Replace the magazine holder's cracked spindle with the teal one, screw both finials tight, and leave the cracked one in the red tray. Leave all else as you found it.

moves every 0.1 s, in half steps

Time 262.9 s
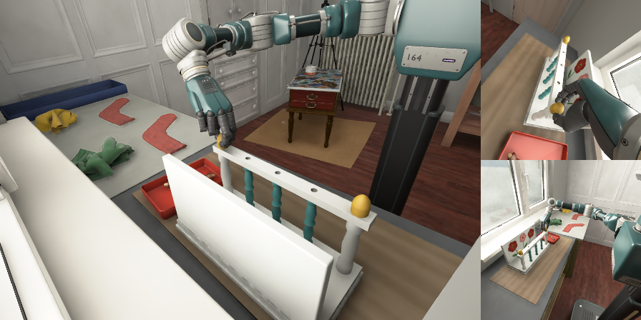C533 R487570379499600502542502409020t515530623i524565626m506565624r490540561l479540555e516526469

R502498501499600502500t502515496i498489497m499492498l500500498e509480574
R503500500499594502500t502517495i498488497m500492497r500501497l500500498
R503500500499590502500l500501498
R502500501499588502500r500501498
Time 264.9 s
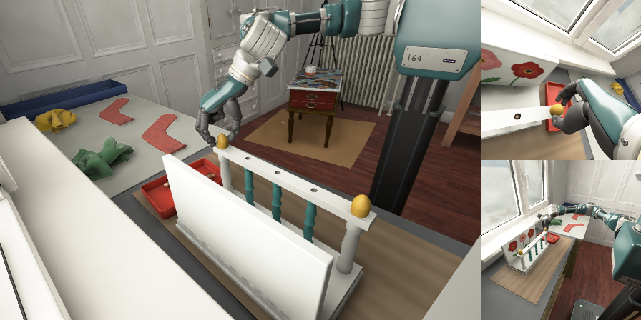C533 R488570379500600501404500472028t516525623i524569626m506567624r490542556l478541552e516524470

R503498502500388500500
R503496500500396500500t500500501i500502500m500501501r500500503l501499503e509486552
R501498498497404500500i500501500r500499504
R502496497497410500500t499500501m500502501r500499507
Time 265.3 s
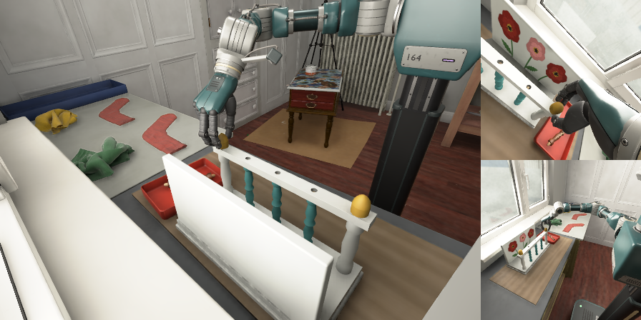C533 R488571379500600502440502420029t516525624i524570626m506568625r490541558l478540553e518522481

R503498500498412499500m500501500l501499505
R503496500498412499500r500500504
R503496500498410499500r500500502
R503498500500404500500r500500502l500500502
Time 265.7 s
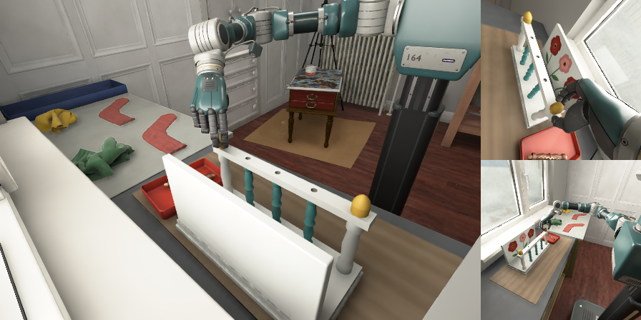C533 R487570379500600501506501400030t515525625i524570626m507569625r490540564l479539558e517524477

R504498498500396500500t500504500i500495500m500496500
R504500498500390500500t500510500i500489500m500491500
R506498499498398499500t500504499i499497499m500499499
R504498501500440500500t501508497i499496498m500498498r500500498l500500498
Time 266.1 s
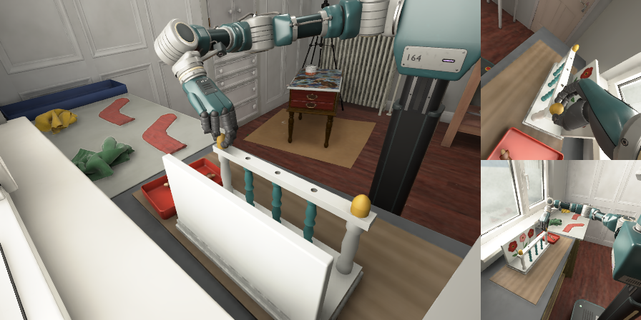C533 R487570378500600501566501425022t515529625i525565626m507565626r490540566l479539560e516527458

Rt502516494i498495497m499496497r500500497
Rt502519494i499493498m499493498l501500497
R503498502499514502500i499491498m500492498r500500497l501501497
R504498501499548502500i499490497m500492497r500500497e498500556
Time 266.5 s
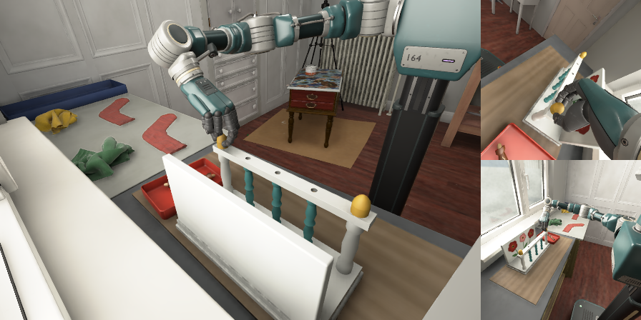C533 R487570379500600501577501436020t515531623i524566625m506565624r490540563l479539557e516527456

R505498504500580500500t502517495m500492497r500500497l500500498
R505498504500596500500r500500497l500500498
R503498502500598500500
R504498501500596500500r500501497l500501498
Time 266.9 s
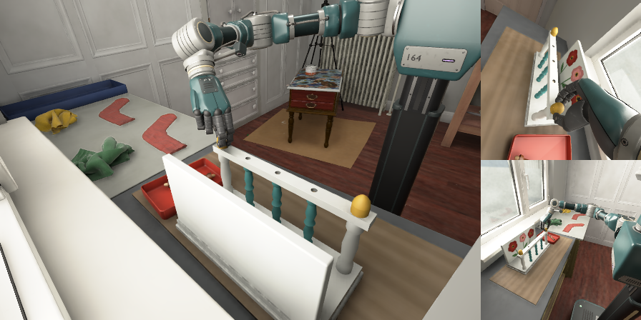C533 R487570379500600501524501403020t514531624i524566625m506565624r490540559l479540554e517526474

R503498500499586502500e506480545
R503496500499554502500
Rm500491497r499501499l500501499
hold
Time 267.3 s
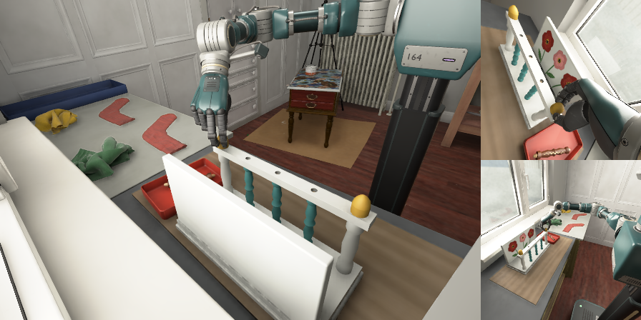C533 R488570379500600501484501401020t514531624i524565625m506565624r490541557l478541552e518523480

hold
Ri498491498r500501499l500501499
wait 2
R502496501
hold
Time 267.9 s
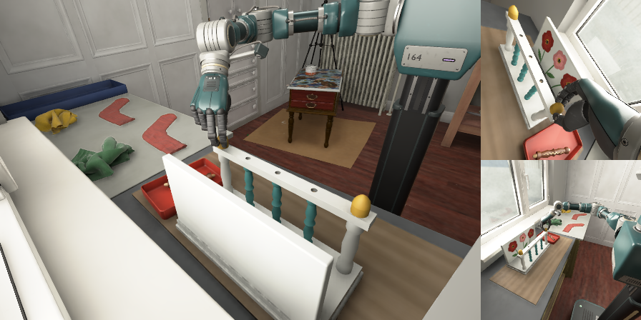C533 R488570379500600501484501401020t515530624i524566625m506564625r490543556l478542551e518523480

hold
R503496500500536500500t502520494i498489497m499490496
R503498500500572500500t502522492i498488496m499489495
R503498500500590503500t502524491i498487496m500488495e501520496
